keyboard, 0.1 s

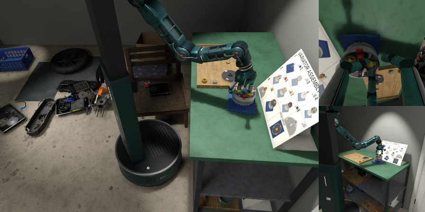R 354 848 903, -4 98 19, -72 -16 67, 26, tips 0 -15 153, 30 18 153, -13 7 153. Base. Camera 964, -4 72 69, 100 6 0

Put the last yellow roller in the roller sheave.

> a1 f2 w1 x15
